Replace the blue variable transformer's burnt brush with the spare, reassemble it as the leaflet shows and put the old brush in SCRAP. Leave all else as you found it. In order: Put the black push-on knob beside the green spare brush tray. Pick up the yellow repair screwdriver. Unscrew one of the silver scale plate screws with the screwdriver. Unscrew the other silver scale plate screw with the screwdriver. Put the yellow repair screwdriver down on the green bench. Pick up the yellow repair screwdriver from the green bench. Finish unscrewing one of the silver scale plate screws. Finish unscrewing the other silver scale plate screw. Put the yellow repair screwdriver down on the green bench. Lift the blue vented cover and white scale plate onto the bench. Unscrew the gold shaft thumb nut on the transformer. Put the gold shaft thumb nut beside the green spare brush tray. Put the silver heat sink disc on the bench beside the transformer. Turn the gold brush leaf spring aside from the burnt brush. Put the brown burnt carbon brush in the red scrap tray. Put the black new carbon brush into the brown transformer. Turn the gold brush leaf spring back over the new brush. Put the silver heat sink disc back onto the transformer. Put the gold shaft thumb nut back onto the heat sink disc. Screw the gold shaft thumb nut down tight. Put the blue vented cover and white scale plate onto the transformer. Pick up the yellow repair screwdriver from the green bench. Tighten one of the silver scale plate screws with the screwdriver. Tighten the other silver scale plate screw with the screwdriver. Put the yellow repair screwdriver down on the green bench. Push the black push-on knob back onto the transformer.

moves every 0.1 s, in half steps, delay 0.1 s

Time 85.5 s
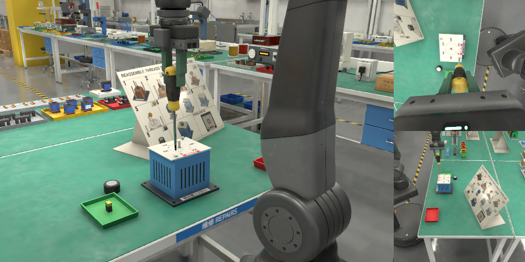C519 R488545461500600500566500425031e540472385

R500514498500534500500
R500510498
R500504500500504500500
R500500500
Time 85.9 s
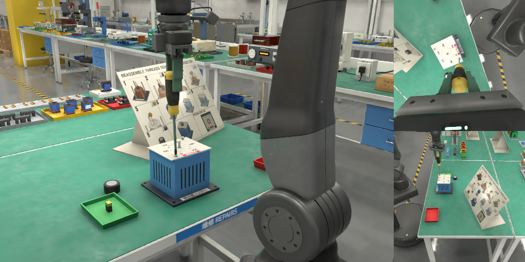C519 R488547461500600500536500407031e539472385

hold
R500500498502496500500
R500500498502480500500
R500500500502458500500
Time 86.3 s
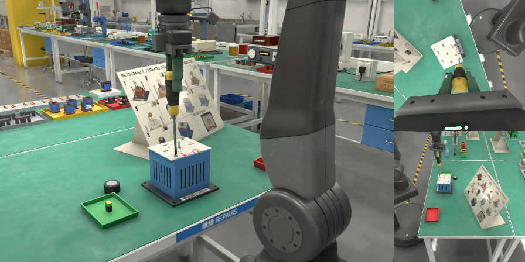C519 R488547461500600500536500407031e539472385

R500500500500424500500
R500500500500396500500
R500500498502384500500
R500500498502380500500
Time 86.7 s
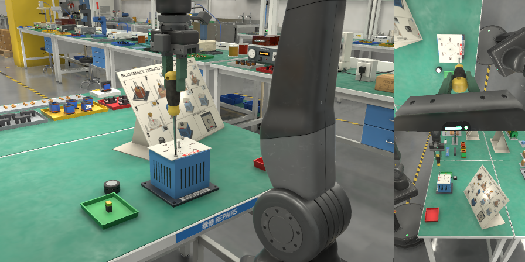C519 R488547461500600500578500438031e539473386

R500500498502380500500
R500498500500382500500
R500498500500382502500
R500500500500380502500
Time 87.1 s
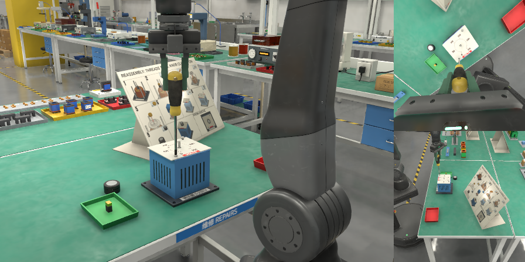C519 R488547460501600500598499521031e540472385

R502500500502380500500
R500500500502380500500
R500498500502380500500
R500498500500380500500
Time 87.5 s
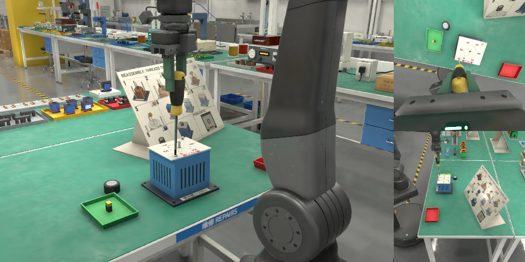C519 R488547461500600500544500590031e540472385

R500500500500382500500
R500500500502382500500
R500498498502380500500
R500498498500380500500
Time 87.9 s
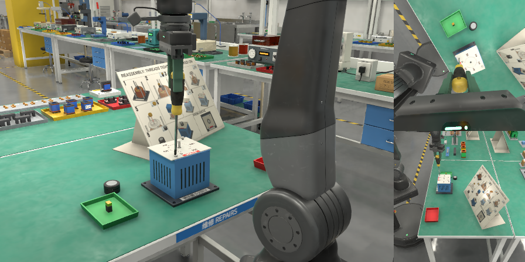C519 R488547461500600500459500591031e540472385

R500500500500382498500
R500500500502382498500
R498498500500380500500
R500498500500384500500
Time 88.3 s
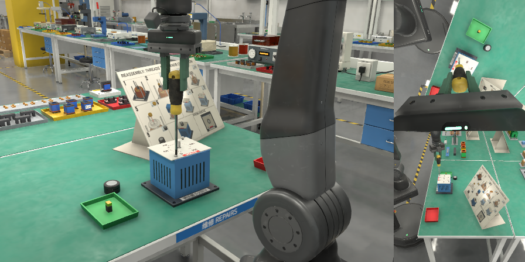C519 R488547461500600500403500525031e539472385

R500500500500410500500
R500498498502442500500
R500492498502476500500
R500484498500508500500
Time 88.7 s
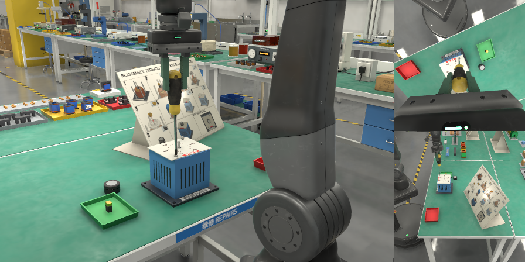C519 R488547461500600500409500459031e539472385

R500484500500554500500
R500488500500594500500
R500494498500612500500
R502496498500614500500
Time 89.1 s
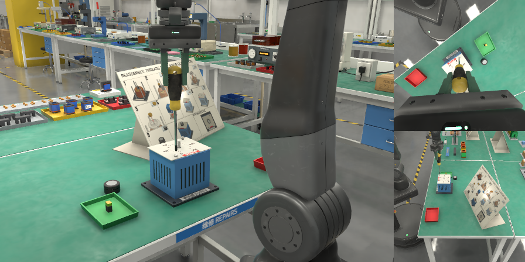C519 R488545461500600500400500493031e540472385

R502498498500614500500
R500498498500614500500
R500500498500614500500
R500500498500614500500
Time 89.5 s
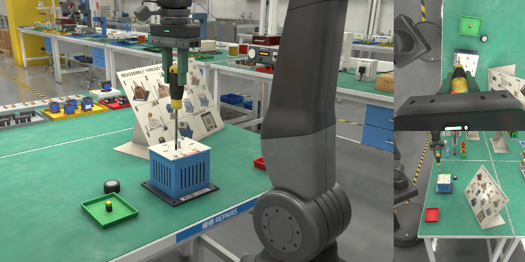C519 R488544461500600500430500571031e540472385

R501500496500614502500
R501498496500614502500
R500498498500614500500
R500498500498614500500
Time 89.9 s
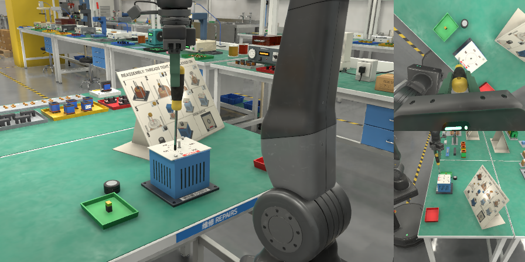C519 R488544461500600500507500600031e540472385

R498500498500614500500
R498500498500616500500
R500498498500616500500
R500498500500614502500
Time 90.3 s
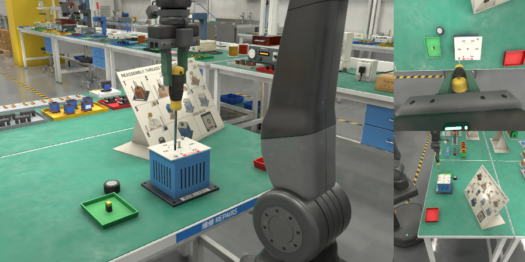C519 R488544460500600500580500560031e540472385

R500498498500614502500
R500500498500614500500
R498500500500614500500
R498500500500614500500
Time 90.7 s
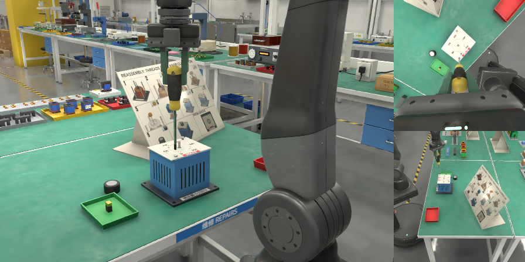C519 R488544461500600500598500479031e540472385

R500502500500616500500
R500506498500608500500
R500512498500572500500
R500514500500532500500
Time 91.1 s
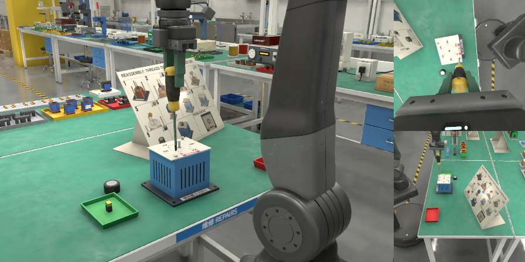C519 R488545461500600500550500413031e540472385

R500508500502492500500
R500502498502462500500
R500500498500426500500
R500500498500396500500
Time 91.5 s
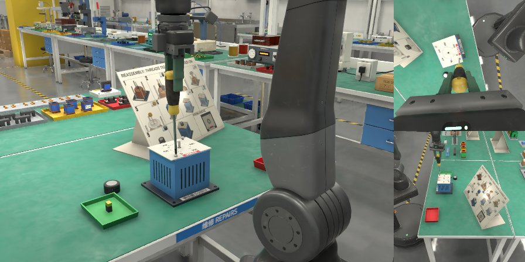C519 R488547461500600501549501413031e540472385

R500498498500384500500
R500498498500380500500
R500500498500380500500
R502500498500382500500
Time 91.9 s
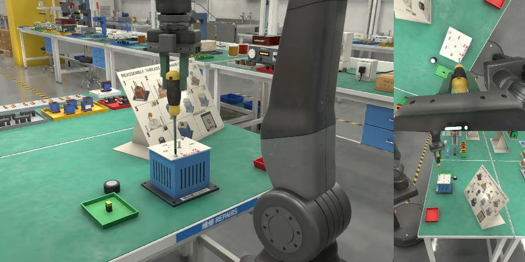C519 R488547461500600501597500477031e540472385

R502500498500382500500
R500500498500380498500
R500500498500380498500
R500500500500380500500
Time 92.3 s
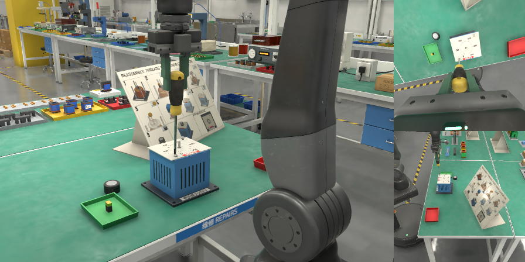C519 R488547460500600501579500561031e540472385

R502500500500380500500
R500500500500380498500
R500500500500380498500
R500498500500380500500
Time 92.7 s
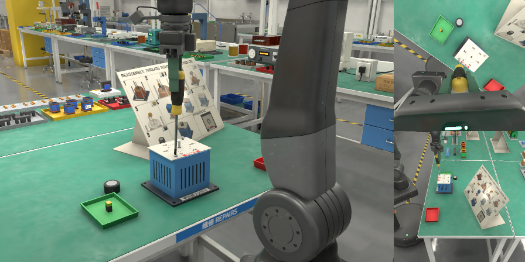C519 R489547461500600500502500600031e540472385

R500498500500382500500
R500498500500382500500
R500498500500380500500
R500498498502380500500
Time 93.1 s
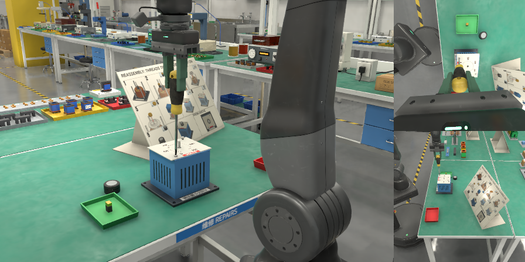C519 R488547461500600500423500564031e539473385

R498500498502380500500
R498500498500386500500
R500498500500412500500
R500498500500442500500
